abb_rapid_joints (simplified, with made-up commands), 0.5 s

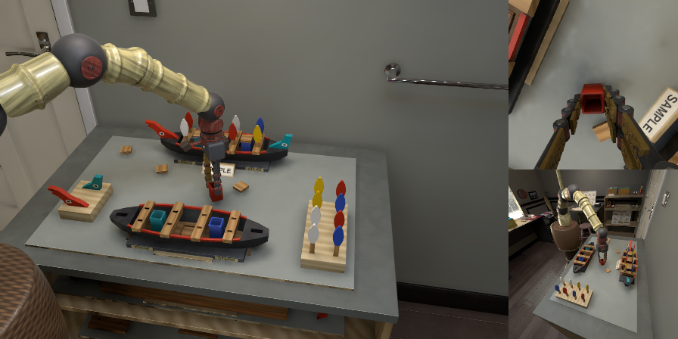R joints 34 47 23 61 0 49 23, 635 -412 73, -1 1 -100, 85 53 0, 35. Torso joints 318. Base. Camera -464 -735 966, 79 14 -59, 17 -99 -1
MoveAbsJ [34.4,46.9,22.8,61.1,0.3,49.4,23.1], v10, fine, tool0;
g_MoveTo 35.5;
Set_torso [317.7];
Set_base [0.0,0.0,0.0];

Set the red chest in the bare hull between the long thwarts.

MoveAbsJ [34.4,43.9,21.6,62.0,0.3,52.9,23.2], v100, fine, tool0;
g_MoveTo 26.7;
